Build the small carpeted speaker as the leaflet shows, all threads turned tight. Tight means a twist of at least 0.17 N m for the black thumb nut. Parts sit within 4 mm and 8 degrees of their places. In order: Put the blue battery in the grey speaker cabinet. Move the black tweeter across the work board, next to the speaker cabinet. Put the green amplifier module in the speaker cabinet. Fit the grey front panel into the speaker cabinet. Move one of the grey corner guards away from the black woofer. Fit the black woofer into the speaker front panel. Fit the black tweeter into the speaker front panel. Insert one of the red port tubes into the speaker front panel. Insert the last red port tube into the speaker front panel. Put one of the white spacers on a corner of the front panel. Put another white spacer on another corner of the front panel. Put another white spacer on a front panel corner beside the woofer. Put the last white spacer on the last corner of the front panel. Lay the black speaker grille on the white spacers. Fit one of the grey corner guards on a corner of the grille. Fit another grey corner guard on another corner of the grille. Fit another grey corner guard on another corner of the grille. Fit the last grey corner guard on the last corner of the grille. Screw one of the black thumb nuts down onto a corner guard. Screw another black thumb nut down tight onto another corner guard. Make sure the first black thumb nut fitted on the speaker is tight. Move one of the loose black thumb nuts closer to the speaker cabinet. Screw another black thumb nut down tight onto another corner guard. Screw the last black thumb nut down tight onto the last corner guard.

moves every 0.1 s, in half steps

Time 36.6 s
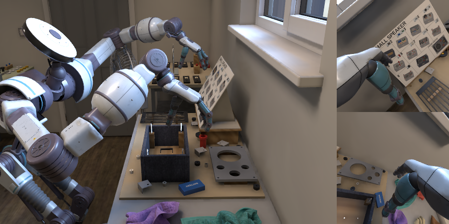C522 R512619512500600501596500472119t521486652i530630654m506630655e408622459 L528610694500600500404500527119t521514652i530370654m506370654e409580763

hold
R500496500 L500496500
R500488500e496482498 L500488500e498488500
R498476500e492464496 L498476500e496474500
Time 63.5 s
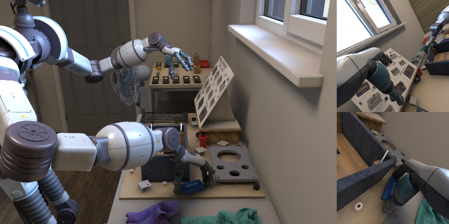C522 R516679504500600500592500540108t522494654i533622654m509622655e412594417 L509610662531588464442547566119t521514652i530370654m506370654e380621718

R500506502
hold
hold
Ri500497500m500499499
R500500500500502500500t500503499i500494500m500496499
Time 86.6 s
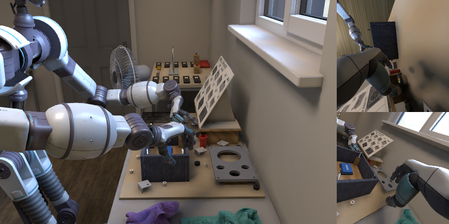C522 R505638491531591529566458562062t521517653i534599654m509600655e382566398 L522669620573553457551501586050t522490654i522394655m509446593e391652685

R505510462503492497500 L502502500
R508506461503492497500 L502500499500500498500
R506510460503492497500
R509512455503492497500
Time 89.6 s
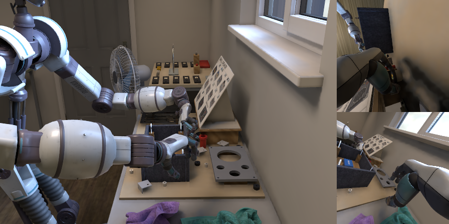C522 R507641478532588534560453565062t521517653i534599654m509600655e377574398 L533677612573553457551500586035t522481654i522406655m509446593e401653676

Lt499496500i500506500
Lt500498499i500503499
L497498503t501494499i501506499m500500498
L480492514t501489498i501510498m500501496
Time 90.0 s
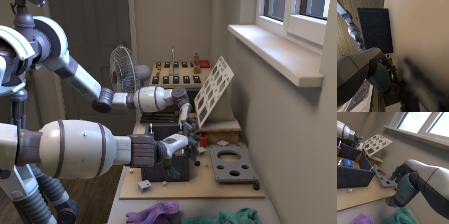C522 R507641478532588534560453565062t521517653i534599654m509600655e377574398 L532677613573553457551500586034t522481653i522408655m509446592e400653676

L455484524t501488498i502511498
L425478527500502500500t500487498i501512498m500500496
R498498501 L402476521498506500500m500500496
L386476511498508500500m500500496
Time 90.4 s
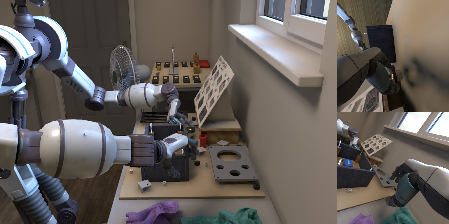C522 R507641478532588534560453565062t521517653i534599654m509600655e377574398 L515672617572553455553500585032t522480653i522408654m509446586e388653685

L378476501500512500500m500500496
L376476492500514500500
L376476486498514500500m500500496
L375476481498516501500
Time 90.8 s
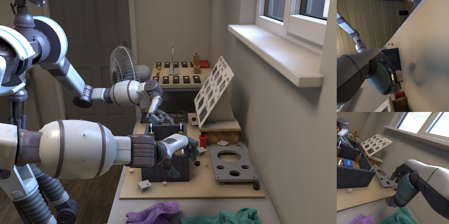C522 R507641478532588534560453565062t521517653i534599654m509600655e377574398 L489667615568553449560499580032t522480653i522408654m509446582e368652694

L376476477498516501500m500499497
L377480472500516500500
L381484464500516500500
L391492458498514501500m500499499
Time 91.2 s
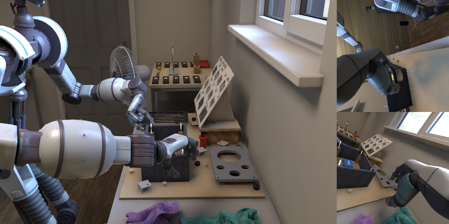C522 R507641478532588534560453565062t521517653i534599654m509600655e377574398 L463663608562554443568499573033t522480653i522408654m509445580e352648701

L407506458498510501500
L451530465500508502500
L496548476500506500500
L514556487
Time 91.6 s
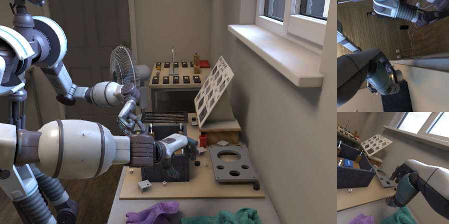C522 R507641478532588534560453565062t521517653i534599654m509600655e377574398 L455670602559553440571499570033t522480653i522408654m509444579e345649700

L507552496
L500534500
L498516501
hold
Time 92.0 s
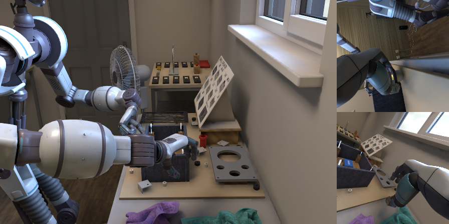C522 R507641478532588534560453565062t521517653i534599654m509600655e377574398 L455676602559553439572500570033t522480653i522408654m509444579e344651697

L500500500
hold
hold
L500504500
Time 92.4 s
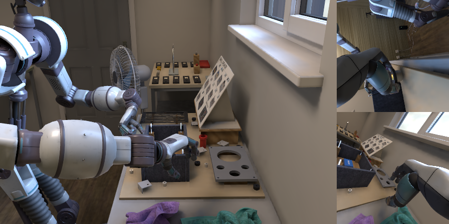C522 R507641478532588534560453565062t521517653i534599654m509600655e377574398 L455677602559554440572500570033t522480653i522408654m509444579e344651697

L498506500
L498506500
hold
hold
Lt502491499i501509499
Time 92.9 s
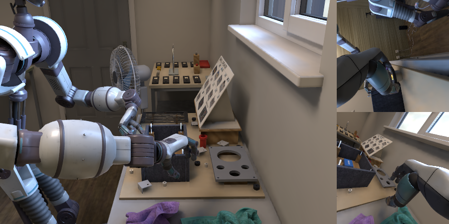C522 R507641478532588534560453565062t521517653i534599654m509600655e377574398 L455677602559553440572500570033t521480653i522408654m509444579e344652697

Lt500497500i500503500
Lt500501500i500499500
hold
Li500499500
L502500500t500501500
Lt500503500i500497500
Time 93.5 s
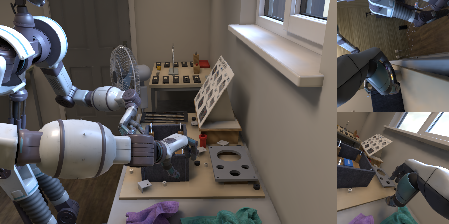C522 R507641478532588534560453565062t521517653i534599654m509600655e377574398 L455678602559553440572500570036t521482653i521406655m509444579e344652697

Lt500507500i500491500m500501504
Li500490500m500500507
Lt501503500i500494500m500500507
Lm500500508
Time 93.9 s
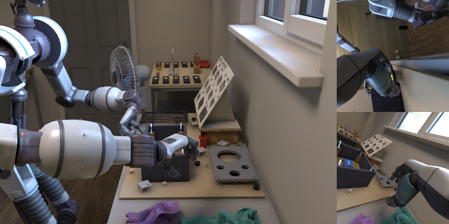C522 R507641478532588534560453565062t521517653i534599654m509600655e377574398 L455678602559553440572500570047t521488653i521397655m509445585e344652697

Lm500501506
L498498501m500501505
L489492510
L481482520m500500502
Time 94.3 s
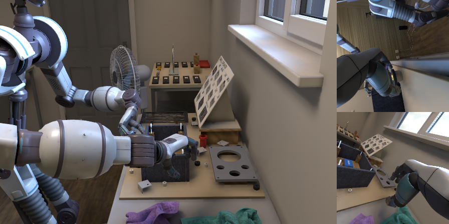C522 R507641478532588534560453565062t521517653i534599654m509600655e377574398 L455677602559554440572500570046t522488653i521397655m509446592e343651698

L475476527
L472476528
L481486518
L492494508
